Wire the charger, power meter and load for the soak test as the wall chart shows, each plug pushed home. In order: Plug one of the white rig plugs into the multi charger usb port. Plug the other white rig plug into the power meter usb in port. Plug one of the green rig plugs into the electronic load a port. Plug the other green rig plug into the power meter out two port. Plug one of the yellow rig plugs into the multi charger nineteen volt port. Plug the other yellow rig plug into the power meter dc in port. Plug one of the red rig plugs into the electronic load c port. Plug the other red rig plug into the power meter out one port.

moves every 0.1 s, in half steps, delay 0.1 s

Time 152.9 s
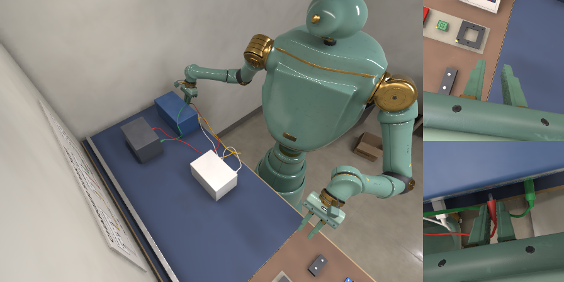C551 R447736512474594479437500578010e533684513 L566696310454577455429500571024e654685351

hold
hold
hold
R498498499
R497498496
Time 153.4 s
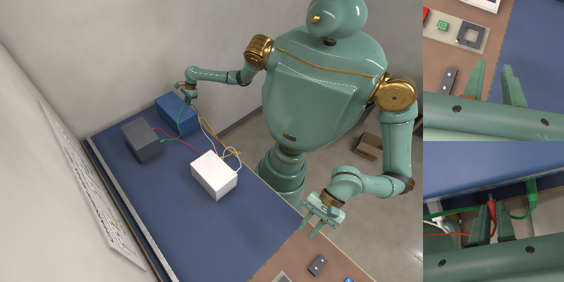C551 R447737511474594479437500578010e533686511 L566696310454577455429500571024e654685351

R494498494
R492500493
R492500493
R492500493
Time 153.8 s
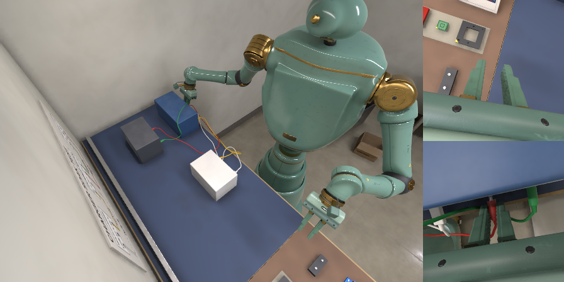C551 R446737511474594479437500578010e532686511 L566696310454577455429500571024e654685351

R490500493
R489500492
R487500491
R485500490
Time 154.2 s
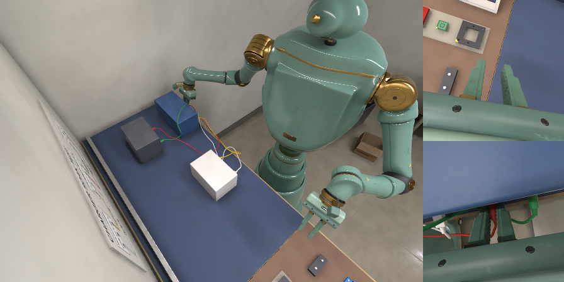C551 R445737510475595480437500578010e530685511 L566696310454577455429499571024e654685351

R485502490
hold
hold
R496500498
R504500502
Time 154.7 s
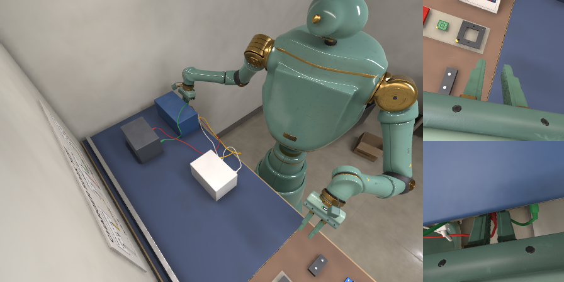C551 R444737509475595480437500578010e529685511 L567696310454577455429499571024e654685351

R504500502
hold
hold
hold
hold
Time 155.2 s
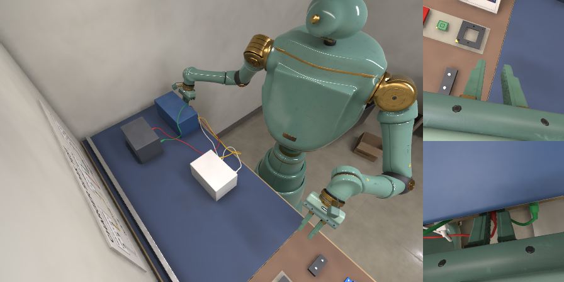C551 R444737509474594479437500578010e530686511 L566696310454577455429500571024e654685351

R502500501500500500514
hold
hold
hold
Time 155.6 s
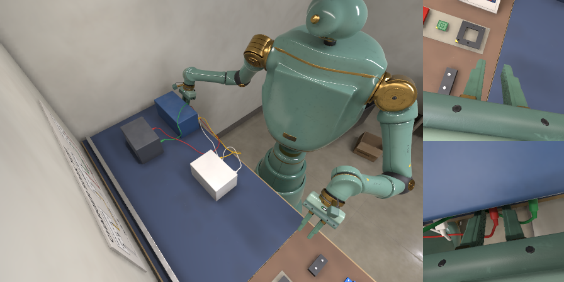C551 R444737509474594479437500578024e531686511 L566696310454577455429500571024e654685351

R502486501
R502462501
R508438507e506482522
R516418513e512474532
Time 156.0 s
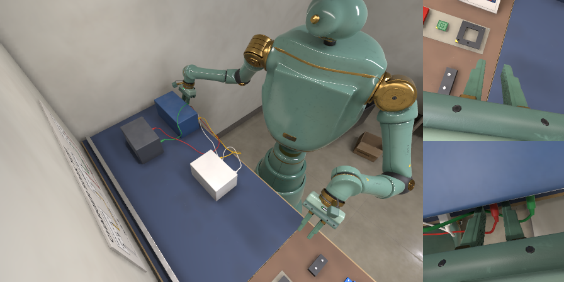C551 R445732509474594479437500578024e531685513 L566696310454577455429500571024e654685351

R521404516e515462544
R523394517e512452554
R519402515e506450551
R513422509e503456540
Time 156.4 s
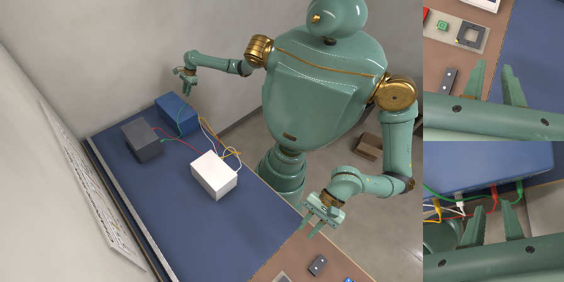C551 R449712513474594480437499578024e534677521 L566696310454577455429500571024e654684352

R508448507e500468525
hold
R502494501
hold
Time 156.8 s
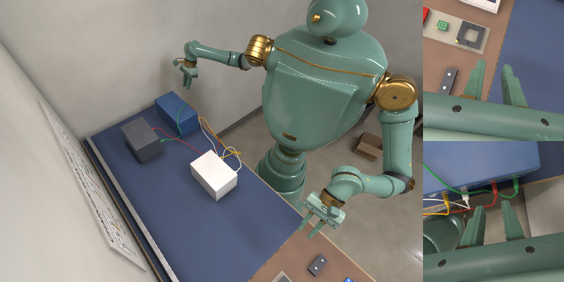C551 R451703514474594480437499578024e534671527 L566696310454577455429500571024e655684352

hold
hold
hold
hold
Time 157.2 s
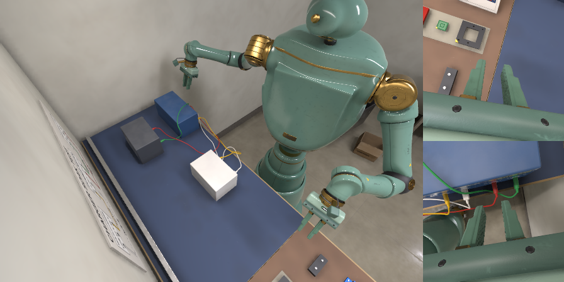C551 R451703514474594479437500578024e535671527 L566696310454577455429500571024e655684352

hold
hold
hold
hold
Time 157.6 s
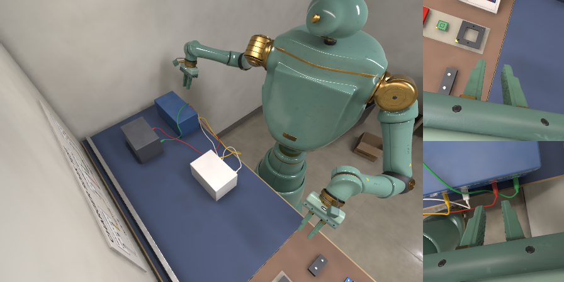C551 R451703514474594479437500578024e535671527 L566696310454577455429500571024e655684352

done
